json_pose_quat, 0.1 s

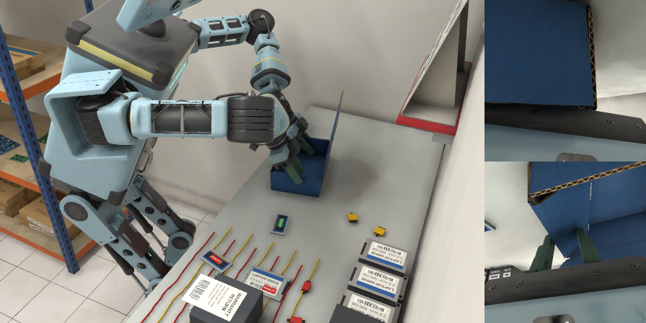R 499 -12 62, 52 -1 -85, 11 99 6, 37. L 539 194 24, 66 -2 -75, 16 98 12, 20. Base. Camera 477 -1034 806, -11 82 -57, 99 14 -1
{"right": {"position": [0.499, -0.012, 0.062], "rotation": [0.269, 0.063, 0.961, 0.013], "gripper": 0.037}, "left": {"position": [0.539, 0.194, 0.024], "rotation": [0.353, 0.098, 0.930, 0.026], "gripper": 0.020}, "base": [0.000, 0.000, 0.000]}

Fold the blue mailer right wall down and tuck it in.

{"right": {"position": [0.505, -0.015, 0.051], "rotation": [0.296, 0.044, 0.953, -0.051], "gripper": 0.034}, "left": {"position": [0.542, 0.195, 0.008], "rotation": [0.369, 0.093, 0.924, 0.031]}}
